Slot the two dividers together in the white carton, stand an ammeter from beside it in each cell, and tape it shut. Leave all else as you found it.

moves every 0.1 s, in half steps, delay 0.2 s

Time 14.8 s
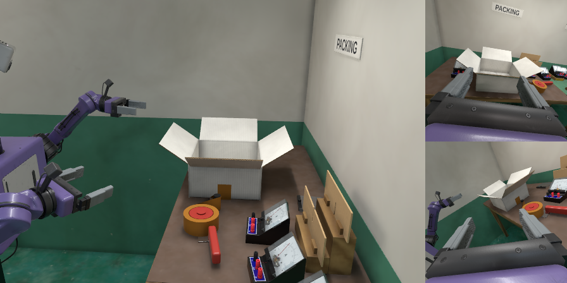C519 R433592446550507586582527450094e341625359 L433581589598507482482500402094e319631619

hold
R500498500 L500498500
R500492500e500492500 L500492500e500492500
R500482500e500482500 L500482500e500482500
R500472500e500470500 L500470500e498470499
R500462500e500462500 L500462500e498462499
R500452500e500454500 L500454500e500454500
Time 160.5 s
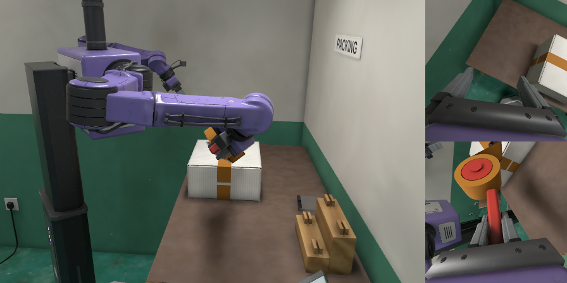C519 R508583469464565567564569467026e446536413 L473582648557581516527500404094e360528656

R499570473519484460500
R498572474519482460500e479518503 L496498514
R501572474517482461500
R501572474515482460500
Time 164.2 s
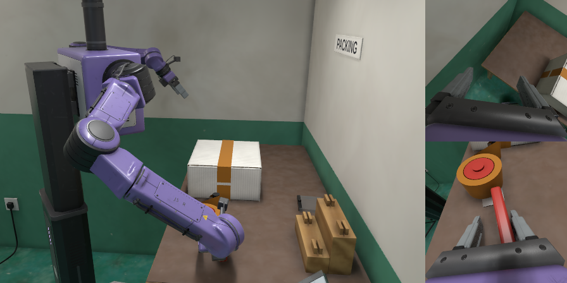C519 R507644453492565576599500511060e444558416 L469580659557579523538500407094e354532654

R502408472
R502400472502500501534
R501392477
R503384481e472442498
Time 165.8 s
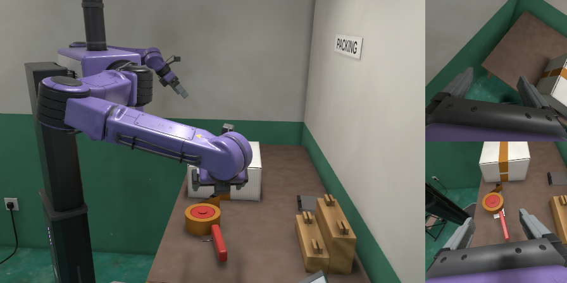C519 R508593443492565576599500510094e433536416 L469580659557579523538500407094e354533654

hold
hold
hold
hold
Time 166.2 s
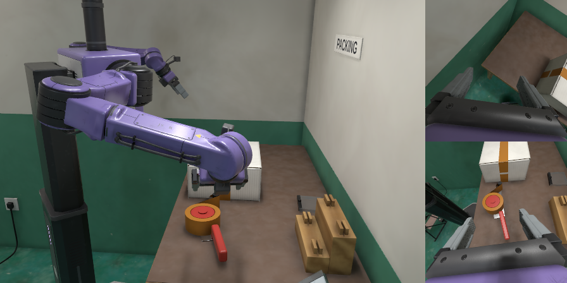C519 R508593443492565576599500510094e433536416 L469580659557579523538500407094e354533654

hold
hold
hold
hold
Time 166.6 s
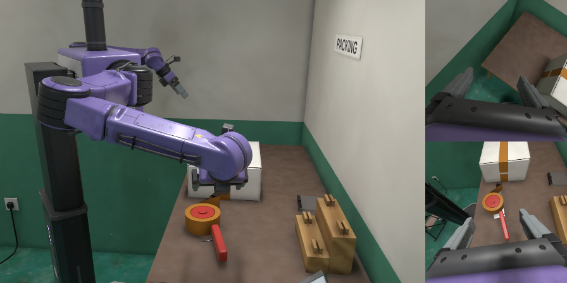C519 R508593443492565576599500510094e433536416 L469580659557579523538500407094e354533654

done
